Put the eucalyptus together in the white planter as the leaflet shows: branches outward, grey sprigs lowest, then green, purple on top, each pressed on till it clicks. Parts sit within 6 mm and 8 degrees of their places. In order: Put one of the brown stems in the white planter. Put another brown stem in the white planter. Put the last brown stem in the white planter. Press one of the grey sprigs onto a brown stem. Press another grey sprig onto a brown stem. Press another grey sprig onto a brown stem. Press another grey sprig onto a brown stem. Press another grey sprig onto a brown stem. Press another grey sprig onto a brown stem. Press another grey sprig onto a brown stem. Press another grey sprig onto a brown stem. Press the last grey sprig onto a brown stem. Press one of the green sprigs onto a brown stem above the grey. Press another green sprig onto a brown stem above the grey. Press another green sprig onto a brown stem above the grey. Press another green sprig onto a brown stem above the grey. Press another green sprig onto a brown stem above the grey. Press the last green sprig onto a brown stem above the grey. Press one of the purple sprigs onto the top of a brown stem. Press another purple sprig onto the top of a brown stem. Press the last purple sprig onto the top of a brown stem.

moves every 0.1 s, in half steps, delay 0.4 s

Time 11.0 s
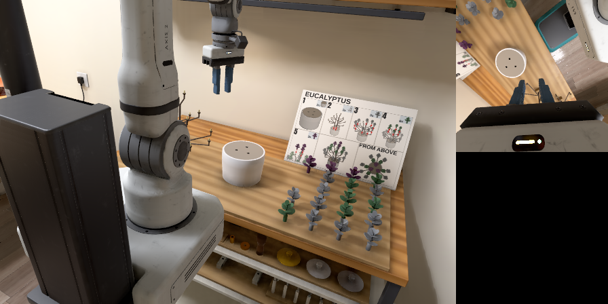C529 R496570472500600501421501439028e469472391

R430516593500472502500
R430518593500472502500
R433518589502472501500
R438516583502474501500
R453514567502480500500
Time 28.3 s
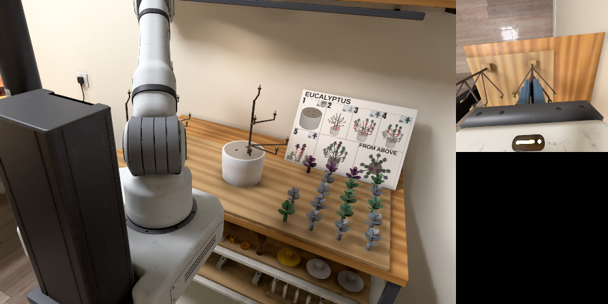C529 R436602553496600502544500590006e454512465

R514458464500486500500
R523470437500476498500
R536470413500468498500
R542468403500462498500
R550468403498460500500
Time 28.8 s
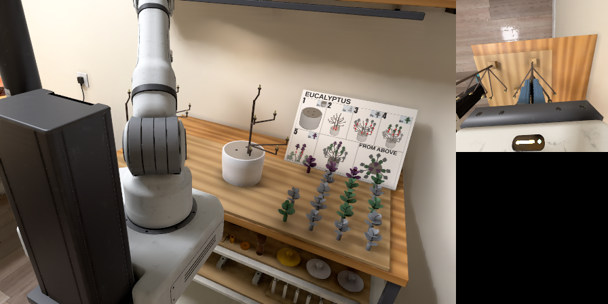C529 R437589550496600502541500591006e455506460

R555466406498460499500
R558466411498458499500
R560464417500458498500
R563462423500458498500
R569462427500460498500
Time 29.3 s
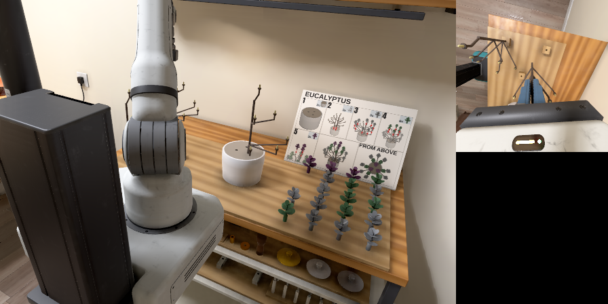C529 R450581525496600501507500600006e461489441

R574464432498460499500
R577468438498460499500
R581476443500458498500
R584486448500458498500
R587494454500460498500
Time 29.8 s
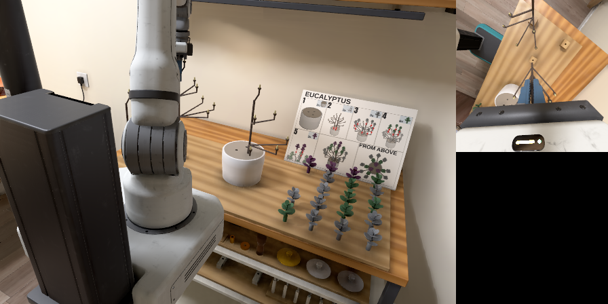C529 R465573509497600500475500597006e467479423

R591498459500460498500
R594500464500460498500
R599500467500458498500
R602502473500458498500
R606502478501460498500
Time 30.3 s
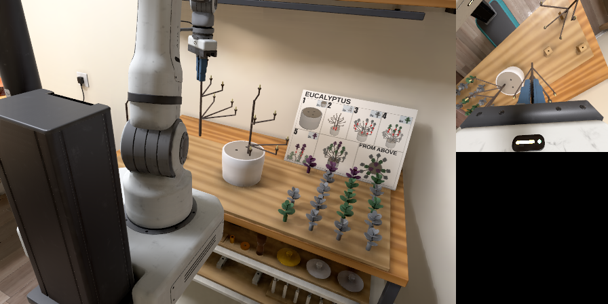C529 R486570496498600499443500582006e472475412

R605502482501462498500
R598502488501464498500
R577506493500472498500
R551512498500482498500
R525510500
